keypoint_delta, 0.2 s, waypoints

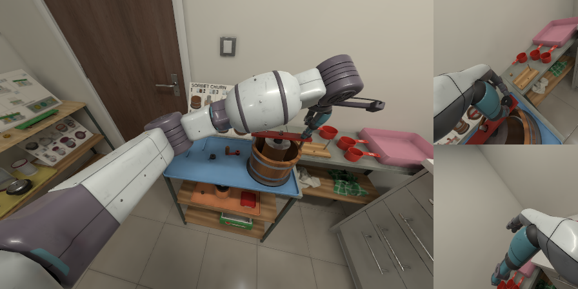R 670 116 125, -13 19 97, 94 -30 18, 119, tips 21 -14 152, 30 130 154, 6 130 155. L 347 341 436, 0 100 1, -49 1 -87, 10, tips 13 -38 153, 30 -80 155, 9 -55 88. Base. Head 10 43. Camera 588, 0 68 73, 100 0 0

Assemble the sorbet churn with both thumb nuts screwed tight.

R500500500t500500500 L499500500505500509496500492t500479497i502520495m500500500 B500500500
